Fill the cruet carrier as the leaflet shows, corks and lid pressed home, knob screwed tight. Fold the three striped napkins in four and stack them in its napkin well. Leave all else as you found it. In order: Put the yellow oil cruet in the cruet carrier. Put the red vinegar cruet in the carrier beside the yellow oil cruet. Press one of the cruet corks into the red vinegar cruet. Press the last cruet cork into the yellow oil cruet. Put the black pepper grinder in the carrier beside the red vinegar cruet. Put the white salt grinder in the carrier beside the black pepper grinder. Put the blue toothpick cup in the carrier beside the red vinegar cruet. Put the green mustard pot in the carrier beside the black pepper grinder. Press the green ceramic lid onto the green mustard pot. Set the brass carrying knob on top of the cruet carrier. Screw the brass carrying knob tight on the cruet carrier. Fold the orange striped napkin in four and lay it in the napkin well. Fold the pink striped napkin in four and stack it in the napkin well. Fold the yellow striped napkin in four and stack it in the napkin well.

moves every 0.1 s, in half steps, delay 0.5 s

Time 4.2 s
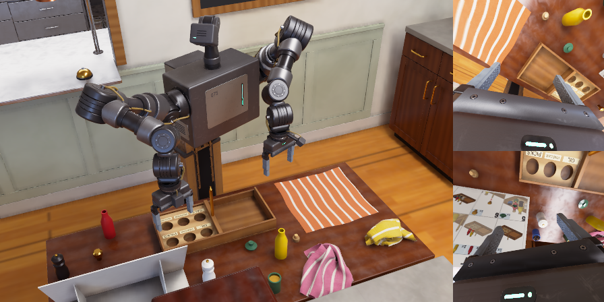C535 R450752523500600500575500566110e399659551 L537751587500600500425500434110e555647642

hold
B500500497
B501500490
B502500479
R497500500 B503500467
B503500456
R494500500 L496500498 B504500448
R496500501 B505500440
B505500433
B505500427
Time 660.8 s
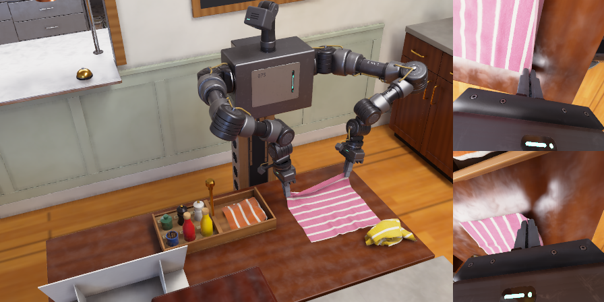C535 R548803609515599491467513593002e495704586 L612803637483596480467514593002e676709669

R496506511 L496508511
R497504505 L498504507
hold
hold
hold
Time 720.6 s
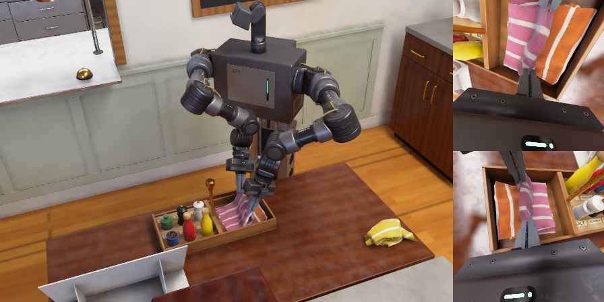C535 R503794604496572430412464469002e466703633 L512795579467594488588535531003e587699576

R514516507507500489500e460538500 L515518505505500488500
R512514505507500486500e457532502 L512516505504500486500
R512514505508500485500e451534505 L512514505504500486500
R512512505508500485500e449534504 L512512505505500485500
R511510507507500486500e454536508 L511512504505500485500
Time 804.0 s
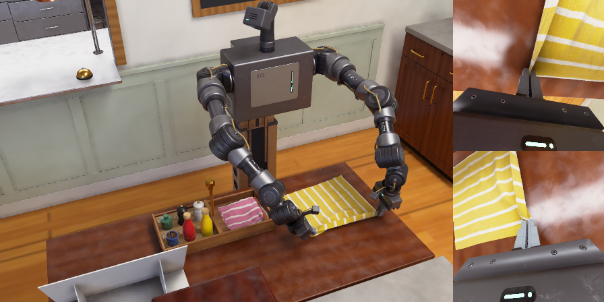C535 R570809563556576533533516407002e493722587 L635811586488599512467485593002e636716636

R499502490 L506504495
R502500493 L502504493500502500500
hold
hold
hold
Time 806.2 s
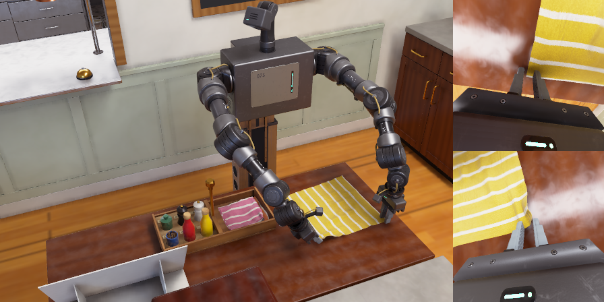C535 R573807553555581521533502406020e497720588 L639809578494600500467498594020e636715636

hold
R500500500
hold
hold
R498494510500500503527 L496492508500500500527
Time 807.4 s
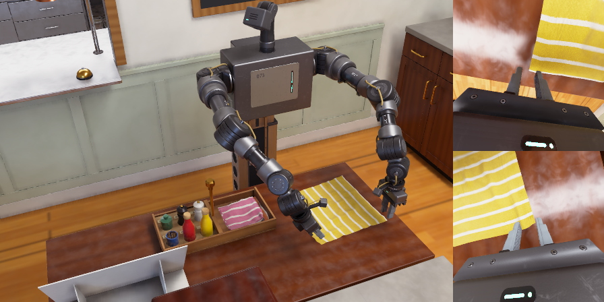C535 R572799554550585518533501406045e496710587 L638801578497600499467500594041e641707639

R477482575489500533500 L471480571
R474484575489500533500 L470482573e532478531
R474484572487500532500 L470484573502500499500
R476484568489500530500 L472484569
R482488552492500525500 L477490553502500499500
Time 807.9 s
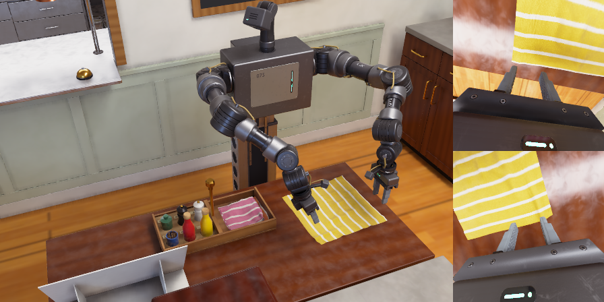C535 R567791570530595510533500406047e497693589 L633791593499600498467501594047e655698648

R489492536496500517500 L484492534
R493496516 L493498516
R497498505500500503500
L498500501
hold
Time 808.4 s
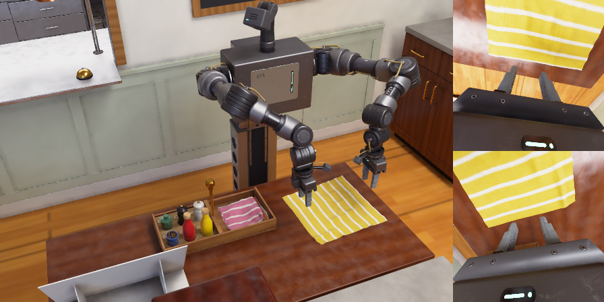C535 R562787587505600501533499406047e507683595 L626787609500600499467501594047e662694654

hold
R502508499500498500500 L498508501
R503518497 L497518500500498500500
R503536495500496500500 L494534502500496500500
R506546492500494500500 L494546502500494500500
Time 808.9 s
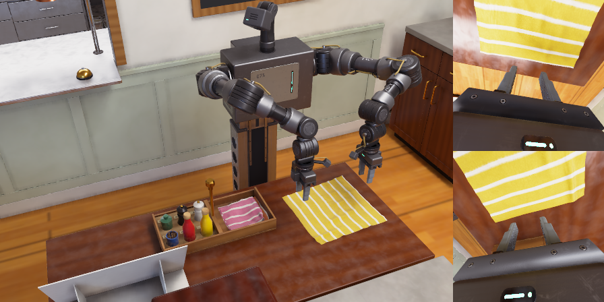C535 R561786590499600500533500406047e509682596 L625786613500600500467500594047e662694655

R508556491502492499500 L492558506500492500500
R508558488502492499500e507558489 L493560504500492500500
R505558490500492500500e504560489 L493558504500492500500
R504554492499494498500e502562490 L493552504
R503546495499496498500e503552495 L495544504500496500500
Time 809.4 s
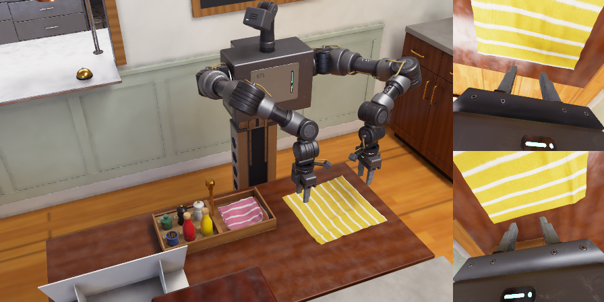C535 R561791589499600500535500406047e511686595 L624790613500600500465500594047e662698654

R502536499e498542494 L497536503
R500530500 L498530501
R500526500 L500526500
R499520498 L500520500
R500512500 L500514500
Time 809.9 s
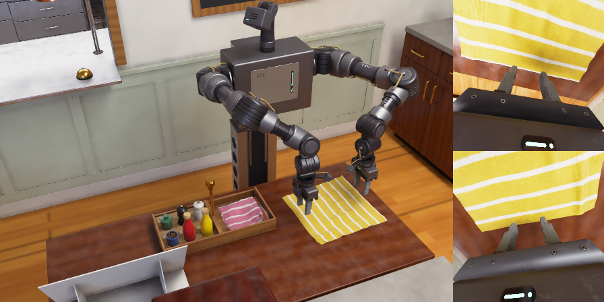C535 R563804587500600500540500408047e513700593 L623804614500600500460500592047e661707652

R498506501
hold
R500500500
R500500500
L500500500
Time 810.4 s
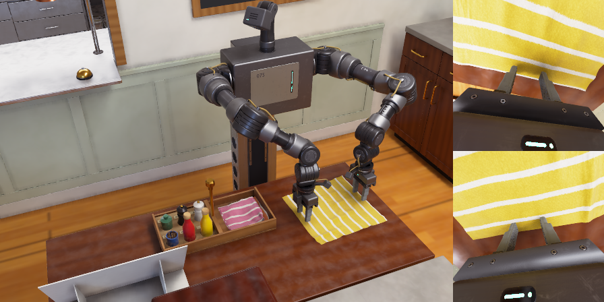C535 R563811586500600500541500409047e513705593 L623811614500600500459500591047e660711651

L500502500
R500502500 L500504500
R500504500 L500504500
R500506500 L500504500
R500506500 L500506500
R500506500 L498506501
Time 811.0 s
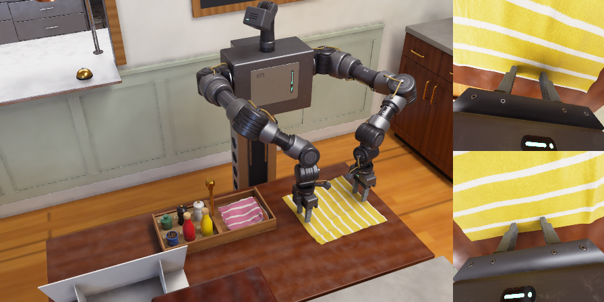C535 R563811587500600500541500409047e513706593 L623811614500600500459500591047e660712651

L500508500
L500506500
hold
hold
R500506500500500500497 L500506500500500500497
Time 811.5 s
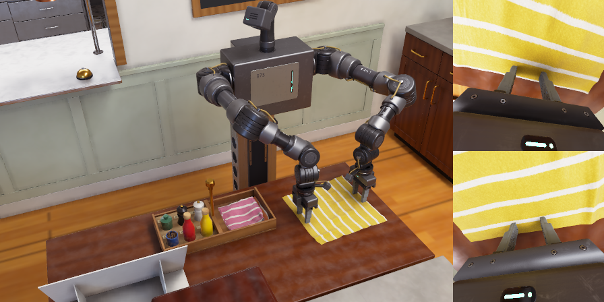C535 R563812587500600500541500409047e513706593 L623812614500600500459500591047e660712651

R500506500500500500496
R500504500500500500508
R500504500500500500497 L500506500500500500497
hold
R500506500 L500506500500500500497
R502506499500500500497 L500504500
L502504499500500500497
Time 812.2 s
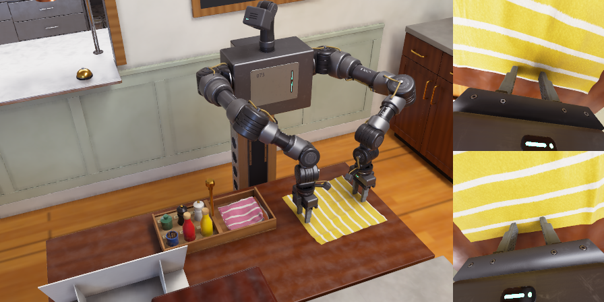C535 R563812587500600500541500409043e513706593 L622812614500600500459500591044e660712651

R502504499500500500497 L502506499
L502506499500500500497
R500506500500500500497
L500506500500500500497
R499506498500500500497
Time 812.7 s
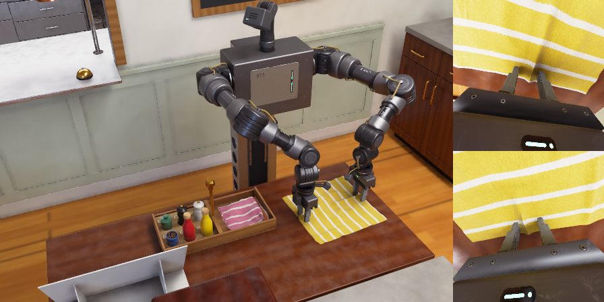C535 R563812587500600500541500409037e514706593 L622812614500600500459500591036e660712651

L500506500500500500497
R500504497500500500497
L502506499500500500497
R502506499500500500497
L502506499500500500497
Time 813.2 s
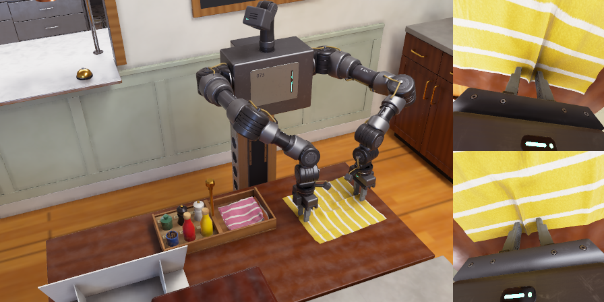C535 R563812587500600500541500409029e514706593 L622812614500600500459500591030e660712651

R500506500500500500497
L500506500500500500497
R500506500502500499497
L502506499500500500497
R500504497500500500497
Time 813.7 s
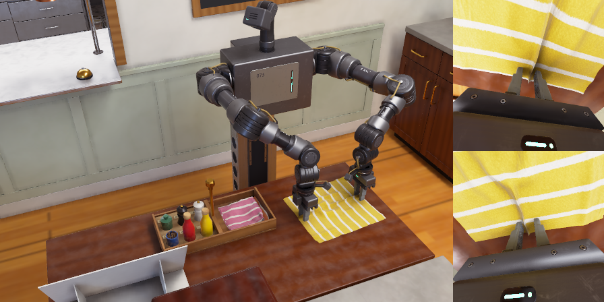C535 R563812587500600500541500409023e514706593 L622812614500600500459500591021e660712651

L502506499500500500497
R502506499500500500497
L500506500498500501497
R500506500500500500497
L502506499500500500497
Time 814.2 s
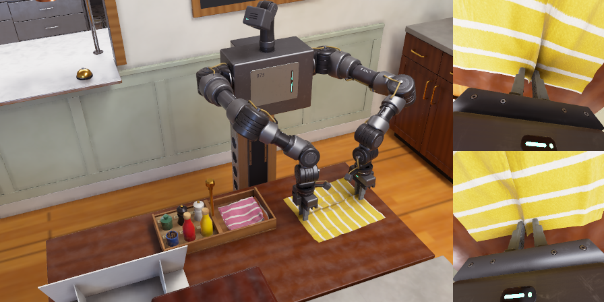C535 R563812587500600500541500409015e513706593 L622812614500600500459500591016e660712651

R500506497500500500497
L502506499500500500497
R500504497500500500497
hold
R502506499
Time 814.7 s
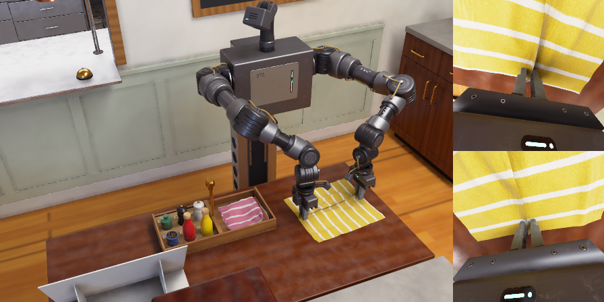C535 R563812587500600500541500409010e513706593 L622812614500600499459501591006e660712651

hold
hold
R500506497502500499508
hold
hold
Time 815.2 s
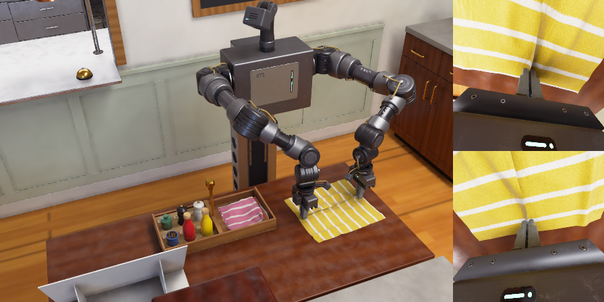C535 R563812587500600500541500409002e514706593 L622812614500600499460501591002e660712651

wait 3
R502504499500500500505 L502504499
R502502499 L502502499
R502496499 L502496499501498502500
R500488500 L500488500
R500480500500498500500 L500480500
R498474501 L498474501
R498472501 L498470501502498499500
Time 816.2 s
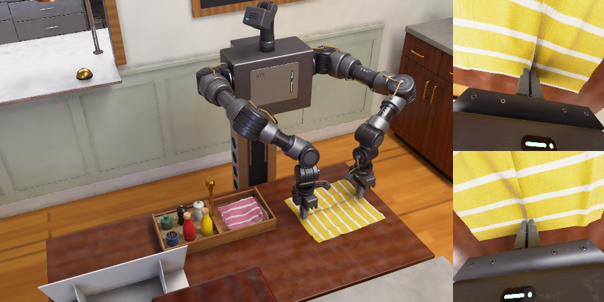C535 R563812587500600500541500409002e513706593 L622812614500600499460501591002e660712651

R500470500 L500468500
R502466499500498500500 L499466498
R500464500 L497464500500498500500
R497454500500496500500 L495456504500496500500
R496448498500494500500 L492448506500494500500
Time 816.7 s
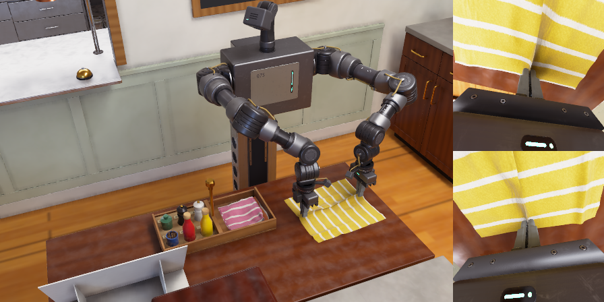C535 R563808587500600500542500409002e512703593 L623808614500600500458500591002e661709652

R495440497500492500500 L490440506500492500500
R493438495501494502500 L485436507500492500500e495444504
R492436494501494502500 L482438510500494500500e488432502
R489440493500492500500 L482440513500494500500e491438505
R488446495500490500500 L478446514500492500500e493456504
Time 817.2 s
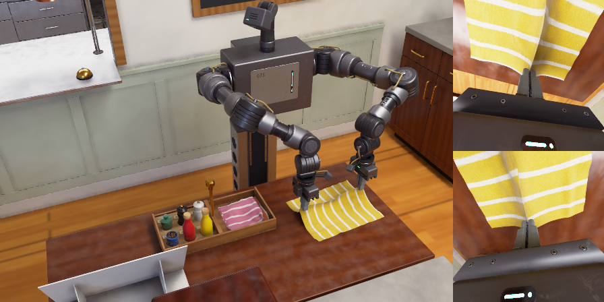C535 R563798586500600500544500410002e510695593 L622798615500600500456500590002e661703653

R485454495500488500500 L472454516501488502500e491466502
R478460495500486500500 L460460521501486502500e482456497
R469462497500484500500 L448462528501482502500e474452494
R459464501500482500500 L436462536502482499500
R456466503500482500500 L429466540502482499500
